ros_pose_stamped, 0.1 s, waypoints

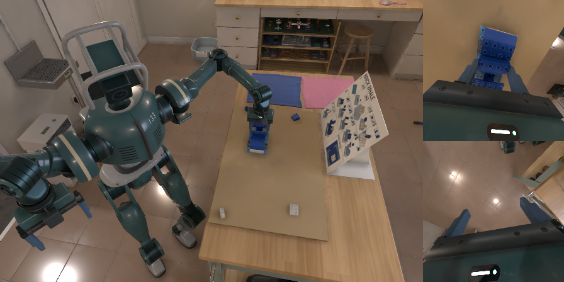R 339 -340 378, 0 0 -100, 0 100 0, 110. L 271 492 90, 0 0 -100, -81 -58 0, 63. Base. Camera 854 -283 1008, -54 45 -71, 68 73 -5
right_pose: {position: {x: 0.3392, y: -0.3401, z: 0.3779}, orientation: {x: 0.000, y: 1.000, z: 0.000, w: 0.000}}
right_gripper: {position: 0.1100}
left_pose: {position: {x: 0.2711, y: 0.4921, z: 0.0904}, orientation: {x: 0.889, y: -0.458, z: 0.001, w: 0.001}}
left_gripper: {position: 0.0626}
base: {forward: 0.0000, left: 0.0000, turn_left: 0.000}

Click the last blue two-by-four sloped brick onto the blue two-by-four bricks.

right_pose: {position: {x: 0.3392, y: -0.3403, z: 0.3783}, orientation: {x: 0.000, y: 1.000, z: 0.000, w: 0.000}}
left_pose: {position: {x: 0.2728, y: 0.4908, z: 0.0798}, orientation: {x: 0.890, y: -0.456, z: -0.005, w: 0.001}}
left_gripper: {position: 0.0526}
base: {forward: 0.0003, left: -0.0005, turn_left: 0.001}
